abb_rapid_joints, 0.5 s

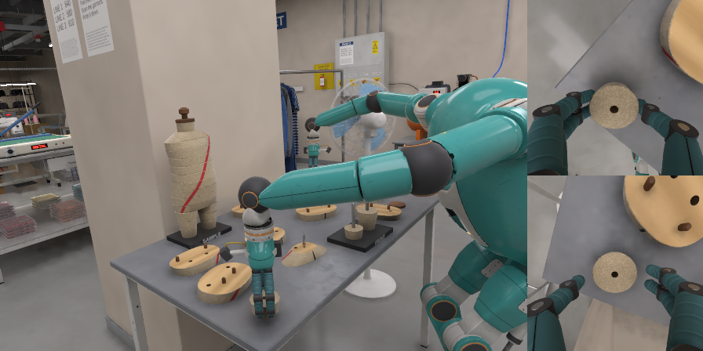R joints 83 94 -79 66 108 -70 -93, 487 -611 774, 0 0 -100, 12 99 0, 85, tips 0 -52 145, 12 51 146, -12 50 146. L joints 94 65 -71 59 -89 80 -67, 630 390 759, 1 0 -100, 13 -99 0, 53, tips 0 35 145, 12 -35 146, -12 -35 147. Torso joints 378. Base. Camera 534 1041 1195, 12 -96 -24, -99 -10 -7
T_ROB_R: MoveAbsJ [83.2,94.3,-78.6,66.4,108.1,-70.2,-93.1], vmax, fine, tool0;
T_ROB_R: g_MoveTo 85.0;
T_ROB_R: Set_thumb [0.0,-51.9,145.4];
T_ROB_R: Set_index [11.5,50.6,146.3];
T_ROB_R: Set_middle [-11.5,49.9,146.4];
T_ROB_L: MoveAbsJ [93.6,64.9,-70.9,59.2,-88.9,79.6,-67.1], vmax, fine, tool0;
T_ROB_L: g_MoveTo 52.8;
T_ROB_L: Set_thumb [0.0,35.2,145.2];
T_ROB_L: Set_index [11.5,-34.5,146.4];
T_ROB_L: Set_middle [-11.5,-35.0,146.6];
Set_torso [378.4];
Set_base [0.0,0.0,0.0];

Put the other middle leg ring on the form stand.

T_ROB_R: Set_thumb [0.0,-52.1,145.4];
T_ROB_R: Set_index [11.5,50.9,146.2];
T_ROB_R: Set_middle [-11.5,49.5,146.4];
T_ROB_L: MoveAbsJ [97.0,72.0,-69.1,91.0,-89.2,84.9,-41.0], vmax, fine, tool0;
T_ROB_L: g_MoveTo 38.3;
T_ROB_L: Set_thumb [0.0,17.5,141.3];
T_ROB_L: Set_index [11.5,-20.8,144.3];
T_ROB_L: Set_middle [-11.5,-21.1,144.5];
